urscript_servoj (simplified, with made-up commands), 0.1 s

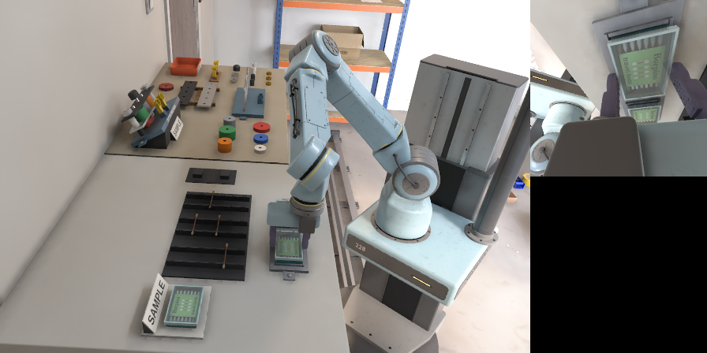R joints -118 -46 -97 116 -73 79 -20, 476 -51 34, 0 0 -100, 65 -76 0, 56. Torso joints 436. Camera 1060 328 639, -64 -54 -54, -67 74 5
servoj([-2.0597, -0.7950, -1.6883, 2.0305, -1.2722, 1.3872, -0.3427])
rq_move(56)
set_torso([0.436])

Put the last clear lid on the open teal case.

servoj([-2.0641, -0.7996, -1.6954, 2.0361, -1.2788, 1.3788, -0.3344])
rq_move(66)
